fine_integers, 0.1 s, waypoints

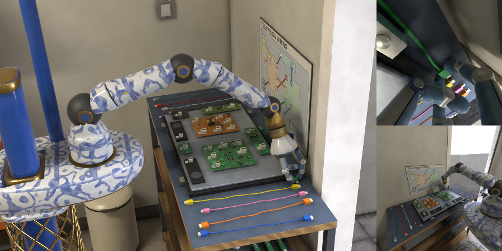R 711 -159 13, 20 -38 -90, 35 -83 43, 27, tips 0 29 103, 15 8 147, -16 9 147. Base. Camera 124 -1533 1053, 15 86 -49, 98 -21 -6
71150,-15856,1255,26498,5488,1643,2695,0,2876,10277,1498,839,14749,-1598,931,14747,0,0,0

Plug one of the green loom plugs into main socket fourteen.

71130,-15807,1238,26505,5493,1644,960,0,2869,10279,1073,610,14778,-972,587,14676,8,4,0
